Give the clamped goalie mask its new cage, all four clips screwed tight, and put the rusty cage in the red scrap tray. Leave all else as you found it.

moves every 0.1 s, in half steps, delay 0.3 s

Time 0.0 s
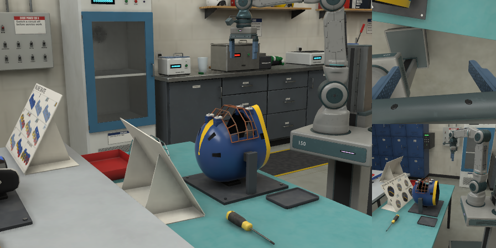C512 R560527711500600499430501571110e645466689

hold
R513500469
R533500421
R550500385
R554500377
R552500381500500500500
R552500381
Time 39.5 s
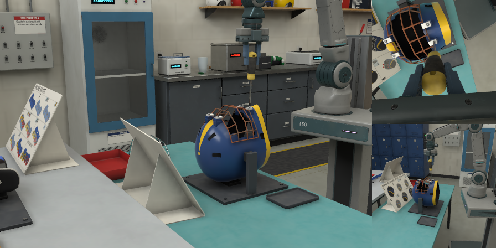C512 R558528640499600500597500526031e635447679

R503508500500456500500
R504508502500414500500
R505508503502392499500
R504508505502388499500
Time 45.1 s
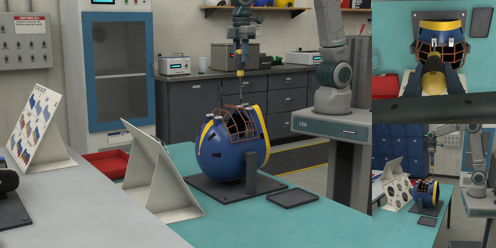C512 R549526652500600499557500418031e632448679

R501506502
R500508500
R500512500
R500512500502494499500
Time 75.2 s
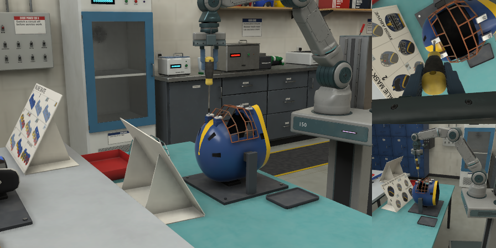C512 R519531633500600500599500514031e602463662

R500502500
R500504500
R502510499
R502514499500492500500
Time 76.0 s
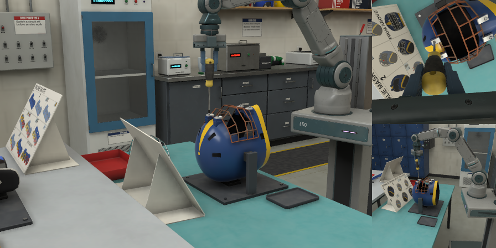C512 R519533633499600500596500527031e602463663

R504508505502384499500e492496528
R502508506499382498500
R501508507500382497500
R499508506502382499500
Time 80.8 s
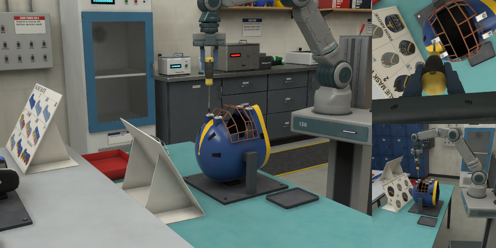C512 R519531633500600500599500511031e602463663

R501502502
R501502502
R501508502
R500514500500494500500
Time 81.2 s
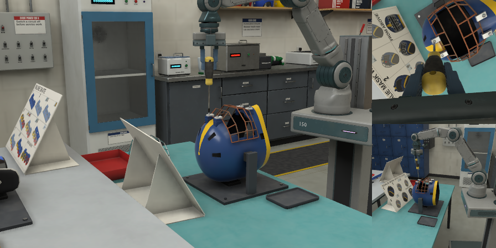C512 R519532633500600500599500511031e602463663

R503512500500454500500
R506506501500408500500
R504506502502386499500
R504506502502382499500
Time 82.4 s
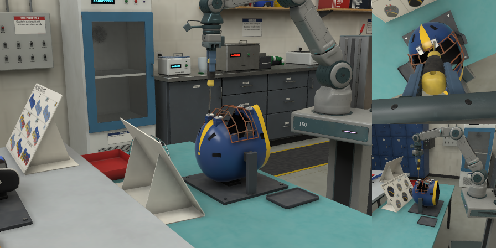C512 R521533634500600500464500593031e600462672

R494506505502382499500
R494506505502382499500
R494506502501382502500
R494506502501382502500
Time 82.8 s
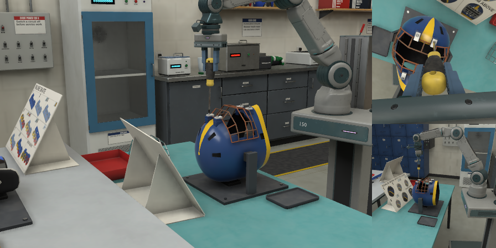C512 R520533635500600500406500534031e597463676

R493506501503382500500e481512524
R492506499502382499500
R492506499502382499500
R493506498500382500500
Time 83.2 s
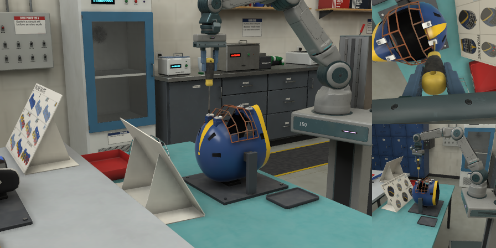C512 R519533635500600500413500451031e595464681

R495506497503382500500
R496504495503390500500
R496496498500430500500
R498488501500480500500
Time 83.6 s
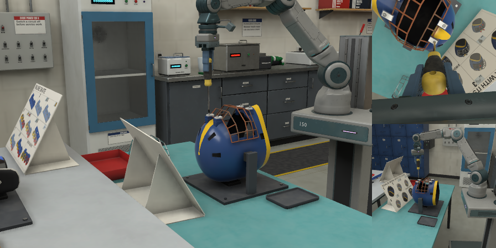C512 R518533635500600500480500402031e591467684

R500488503500542503500
R503494503500590503500
R504498505498612501500
R504500505500616500500
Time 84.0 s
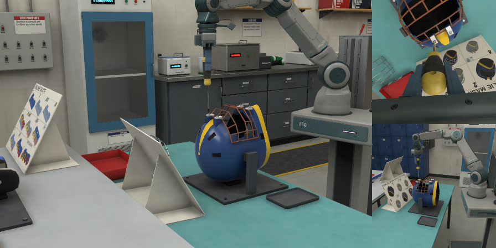C512 R517531635499600500488500401031e590468685

R505498503500616500500
R507498502498614501500
R507498502498616501500e514490488
R507500502498616501500
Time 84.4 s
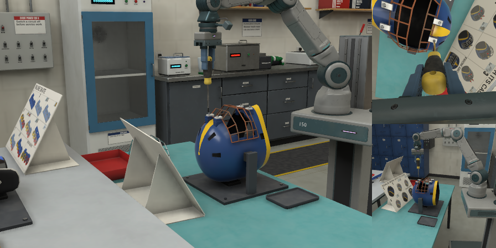C512 R518531636500600501424500435031e594465681

R506500498499616498500
R506498498499616498500
R505498496500616500500
R505500496498616501500
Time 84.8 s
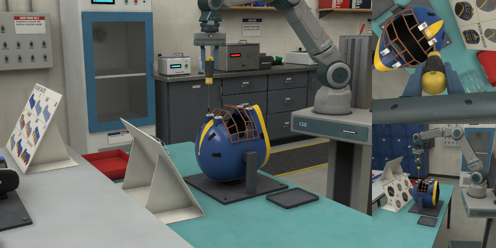C512 R520531636500600500401500514031e597463678

R503500495498616501500
R502500493500616500500
R501500494500616500500
R499500493498616501500
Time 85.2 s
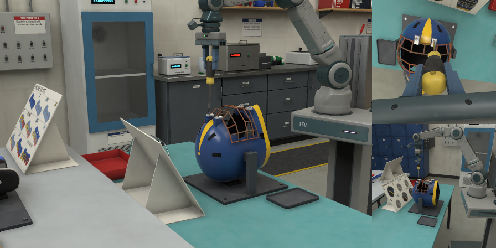C512 R520531635500600500455500589031e600462673

R498498494498616501500
R498498494498616501500
R496500495500616500500
R495500497500616500500e500504487
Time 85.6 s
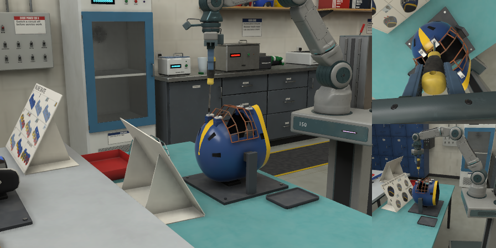C512 R520531633500600500538500592031e601462669

R494500499498616501500
R494504499498610501500
R497510500500570500500
R499514498500526500500
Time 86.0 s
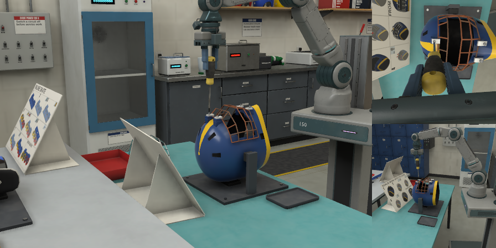C512 R519531633500600500595500532031e601462665

R498510501
hold
R500506500
hold
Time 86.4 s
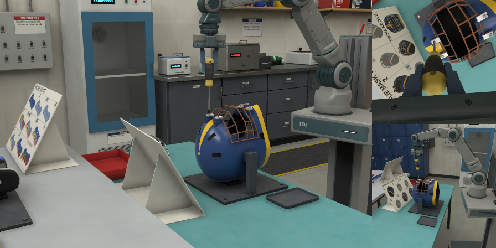C512 R519533633500600500599500511031e601463663

R500506500500490500500
R503506500500450500500
R506506501502406499500
R504506502502384499500
R504506505502378499500
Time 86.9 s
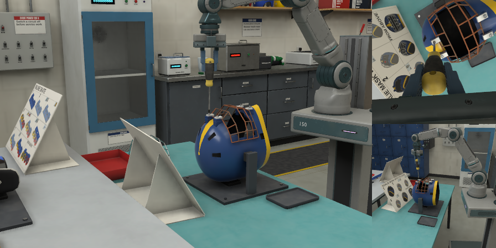C512 R519533633500600500598500518031e602463664

R504506505502378499500
R502506506502378499500
R501506507502378499500
R501506507502376499500
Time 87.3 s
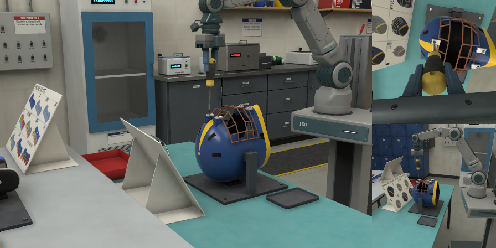C512 R520533633500600500554500584031e601462668

R499506508500376500500
R498506507502378499500e487504529
R495506507503378500500
R494506505502378499500
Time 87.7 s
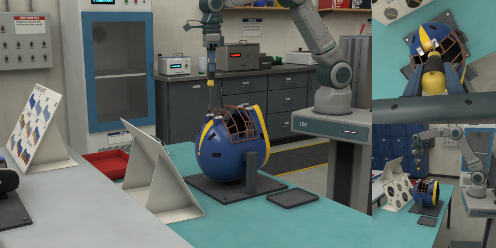C512 R521533634500600500468500595031e600462672

R494506505502378499500
R493506504503378500500
R491506502501378502500
R491506502500376500500
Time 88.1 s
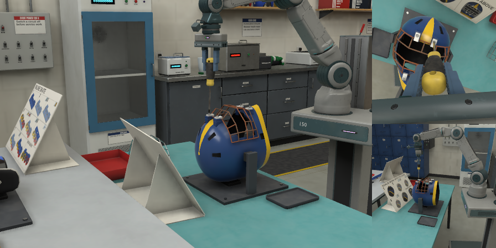C512 R520533635500600500407500536031e597463677

R492506499502376499500
R493506498503378500500e478514524
R495506497501378502500
R493504498500386500500
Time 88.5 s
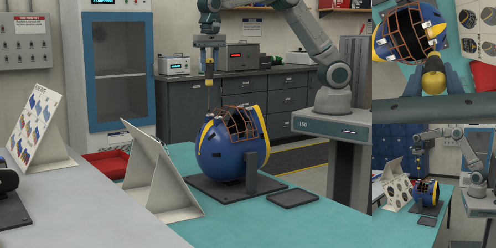C512 R519533636500600500413500450031e594465681

R494496499500426500500
R497488500500478500500
R503486500500540503500
R507492496500588503500
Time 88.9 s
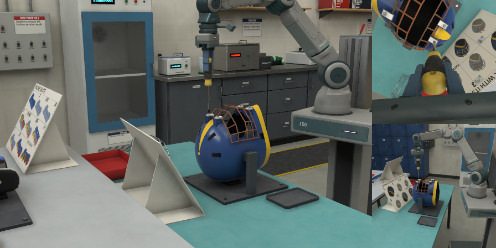C512 R518532635500600500480500402031e590467685

R511498494500610500500
R511500494500612500500
R512500495498612501500
R512498493498612501500
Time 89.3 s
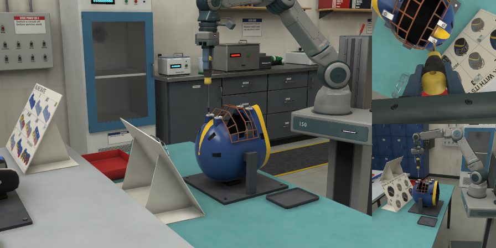C512 R518531634499600500443500418031e593465682

R511498491500614500500
R511498491499614498500
R511498488497612500500
R511498488498612501500
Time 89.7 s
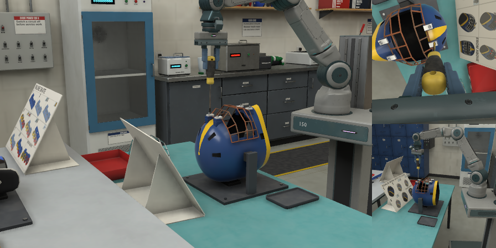C512 R521531633500600501400500498031e597463677

R510500487500614500500
R507500486500614500500e510498484
R505500488498614501500
R505498488498614501500
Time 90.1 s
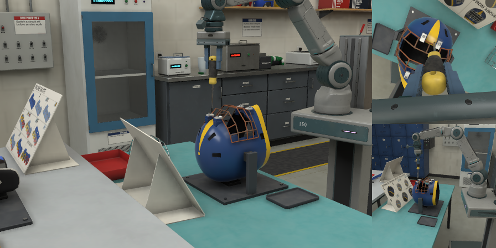C512 R523531631500600500424500565031e600461672

R506498485498612501500
R503500485500612500500
R501500486499614498500
R500500487497614500500
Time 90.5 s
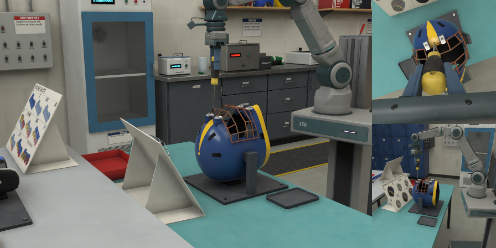C512 R524531628500600500497500600031e602461668

R501500489498614501500
R501498489500614500500
R499498490500612500500
R496500493500612500500
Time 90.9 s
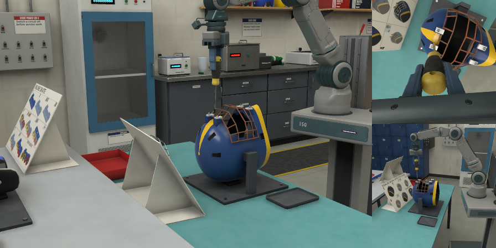C512 R524531625500600500579500561031e604462663

R501500494498614501500
R501500494498614501500
R502498496500612500500e504502486
R500498497500606500500
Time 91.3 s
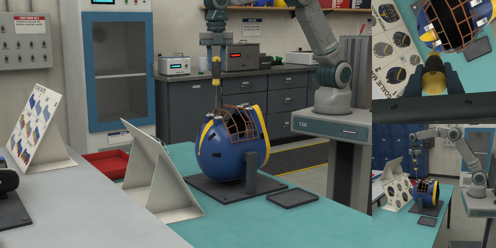C512 R524531623500600500600500493031e605462659

R500500500500568500500
hold
R500500500500504500500
hold
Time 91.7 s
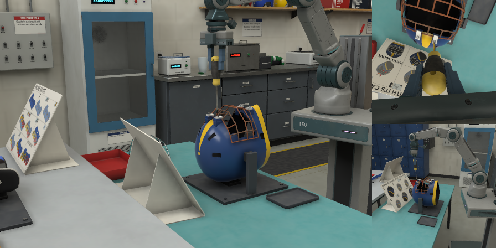C512 R524530622500600500566500425031e606463656

hold
R500502500
R500506500
R501510502
R500510500
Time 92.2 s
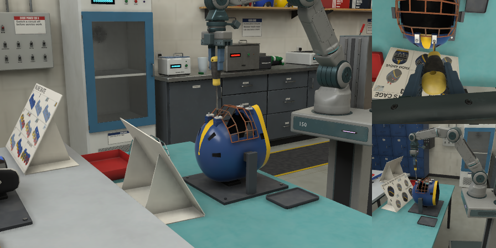C512 R524531622500600500563500422031e606463656

R500510500
R500512500500494500500
R502508499500456500500
R502508496502416499500
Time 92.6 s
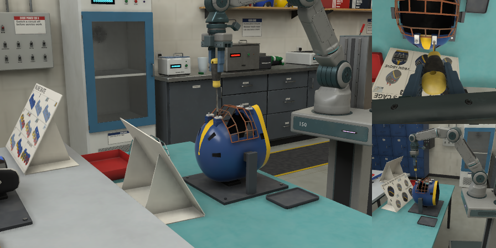C512 R524533622500600500563500422031e606463655

R502508496502396499500
R503508497502394499500
R504508499500392500500
R503508500500392500500
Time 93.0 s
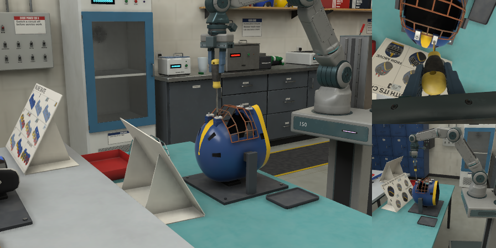C512 R525533621500600500588500453031e605463657

R503508500502392499500
R503508500503400500500
R501508502501436502500
R498506501500474500500
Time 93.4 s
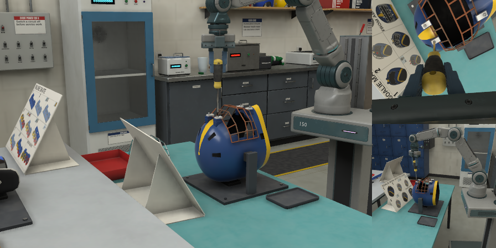C512 R526533621500600499596500528031e604462661

hold
R497506500
R500506500501492502500
R501506502501452502500
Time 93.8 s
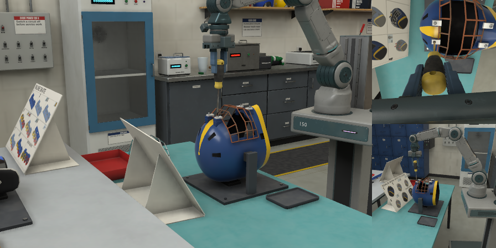C512 R526533621501600499578500562031e604462662

R503506503501408502500e495498522
R501506504501388502500
R499506506500384500500
R499506506501382502500
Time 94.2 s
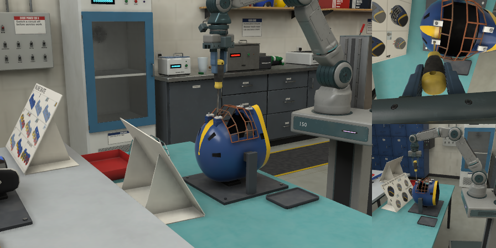C512 R527533621501600500562500579031e603462664

R499506506501382502500
R498506504501382502500
R495506504501382502500
R495506504500382500500
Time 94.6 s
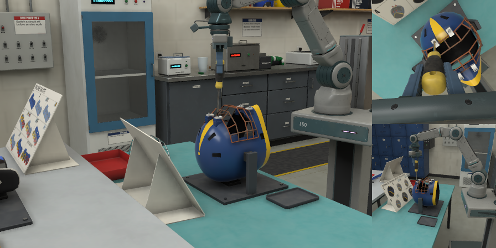C512 R527533623500600500471500596031e602461668

R494506505500382500500e484504524
R494506502500382500500e482506525
R494506502501382502500
R493506501501382502500
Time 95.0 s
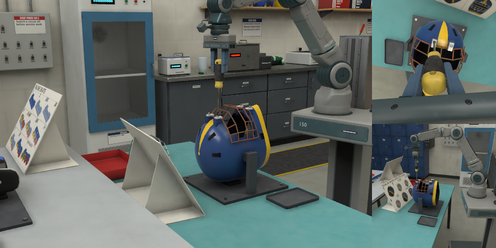C512 R527533624501600500414500550031e599462672

R492508499500382500500
R492508499502382499500
R493508498500382500500
R495508497500382500500
